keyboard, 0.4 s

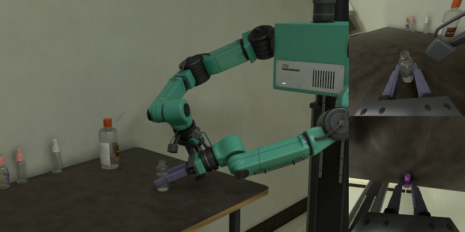R 77 506 1437, 33 87 37, -75 0 66, 22. L -53 493 1279, -92 39 4, 5 0 100, 32. Camera 523, 0 23 97, 100 2 0

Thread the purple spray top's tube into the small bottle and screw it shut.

R> x8 L> x7
